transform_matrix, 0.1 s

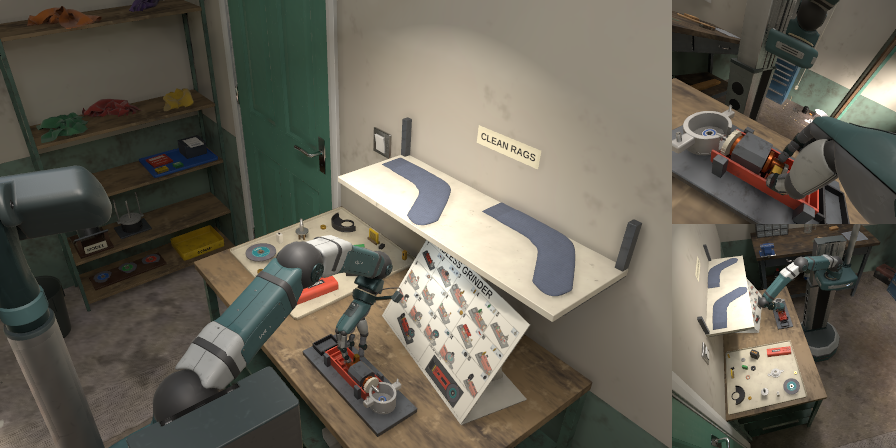R 193 -467 69, -31 7 -95, 3 100 6, 11, tips 15 30 125, 15 68 126, 7 44 72. Base. Camera -659 156 1139, 70 -47 -54, -57 -82 -2
matrix: -0.950 0.030 -0.311 0.193 0.009 0.998 0.070 -0.467 0.312 0.064 -0.948 0.069; gripper: 0.011; thumb: 0.015 0.030 0.125; index: 0.015 0.068 0.126; middle: 0.007 0.044 0.072
base: 0.000 0.000 0.000

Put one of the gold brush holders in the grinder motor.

matrix: -0.950 0.030 -0.311 0.193 0.009 0.998 0.069 -0.467 0.312 0.063 -0.948 0.077; gripper: 0.009; thumb: 0.015 0.030 0.124; index: 0.015 0.064 0.126; middle: 0.007 0.044 0.074
